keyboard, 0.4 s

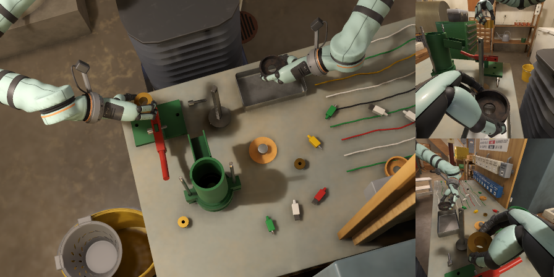R -246 1073 449, 31 79 53, 87 -1 -50, 35, tips 12 16 104, 19 62 105, 5 63 105. L 49 1184 574, -50 71 49, 71 1 71, 39, tips 12 -3 105, 12 -72 105, 6 -38 53. Base. Camera 1303, -9 94 32, 100 9 0

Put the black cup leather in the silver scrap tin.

R> x15 index -1 0 0 middle 1 -1 -1 L> d22 f54 w14 x15
